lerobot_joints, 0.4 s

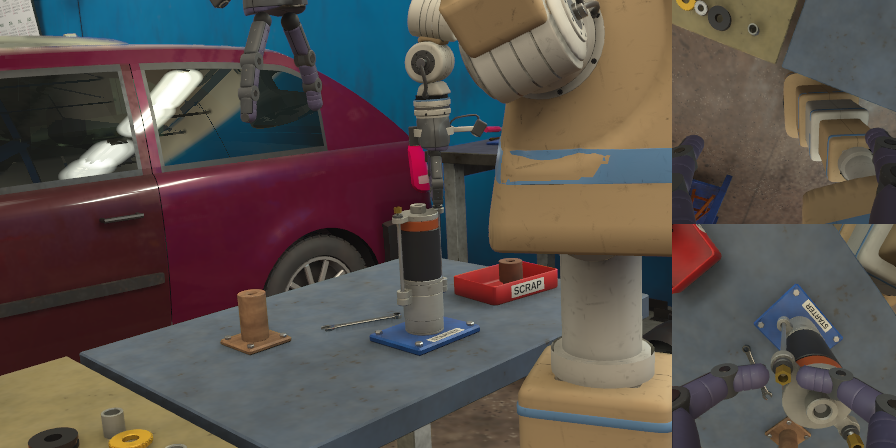R joints 118 38 -114 131 -72 12 68, 304 -252 218, 0 0 -100, -38 93 0, 19, tips 0 -19 130, 0 17 130. L joints 159 28 -122 115 -71 54 -102, 301 239 426, 0 0 -100, 0 -100 0, 126, tips 0 75 146, 0 -74 147. Torso joints 562. Base. Camera -159 1047 470, 44 -88 -19, -90 -43 -7
{"right_j1.pos": 118.2, "right_j2.pos": 38.1, "right_j3.pos": -113.7, "right_j4.pos": 130.9, "right_j5.pos": -71.6, "right_j6.pos": 12.2, "right_j7.pos": 68.2, "right_grip.pos": 15, "right_thumb_x.pos": 0.0, "right_thumb_y.pos": -18.8, "right_thumb_z.pos": 129.7, "right_index_x.pos": 0.0, "right_index_y.pos": 16.6, "right_index_z.pos": 130.0, "left_j1.pos": 158.7, "left_j2.pos": 28.4, "left_j3.pos": -122.4, "left_j4.pos": 115.1, "left_j5.pos": -71.1, "left_j6.pos": 54.2, "left_j7.pos": -101.5, "left_grip.pos": 100, "left_thumb_x.pos": 0.0, "left_thumb_y.pos": 74.6, "left_thumb_z.pos": 146.0, "left_index_x.pos": 0.0, "left_index_y.pos": -74.1, "left_index_z.pos": 146.5, "t1.pos": 561.9, "forward.pos": 0.0, "left.pos": 0.0, "turn_left.pos": 0.0}

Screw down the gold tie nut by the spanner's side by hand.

{"right_j1.pos": 119.4, "right_j2.pos": 38.4, "right_j3.pos": -113.1, "right_j4.pos": 131.1, "right_j5.pos": -72.1, "right_j6.pos": 13.6, "right_j7.pos": 68.3, "right_grip.pos": 18, "right_thumb_x.pos": 0.0, "right_thumb_y.pos": -19.2, "right_thumb_z.pos": 129.6, "right_index_x.pos": 0.0, "right_index_y.pos": 19.0, "right_index_z.pos": 130.0, "left_j1.pos": 158.7, "left_j2.pos": 28.4, "left_j3.pos": -122.4, "left_j4.pos": 115.1, "left_j5.pos": -71.1, "left_j6.pos": 54.2, "left_j7.pos": -101.5, "left_grip.pos": 100, "left_thumb_x.pos": 0.0, "left_thumb_y.pos": 74.6, "left_thumb_z.pos": 146.0, "left_index_x.pos": 0.0, "left_index_y.pos": -74.1, "left_index_z.pos": 146.5, "t1.pos": 562.0, "forward.pos": 0.0, "left.pos": 0.0, "turn_left.pos": 0.0}
